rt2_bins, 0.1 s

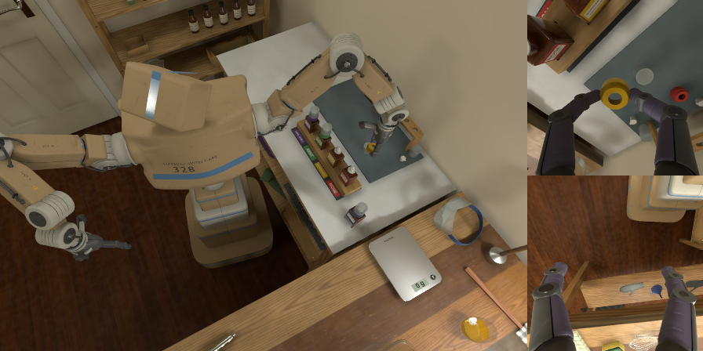R 301 -362 185, 0 0 -100, 0 100 0, 126, tips 0 -74 146, 0 74 147. L 137 648 139, 1 1 -100, -89 45 0, 34, tips 0 26 145, 0 -25 146. Base. Camera 617 96 1145, -42 10 -90, 25 97 -1

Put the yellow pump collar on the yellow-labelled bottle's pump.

0 128 128 128 128 128 128 0 128 128 128 128 128 128 125 116 136 128 128 162 215 128 128 128 128 128 128 128 128 128
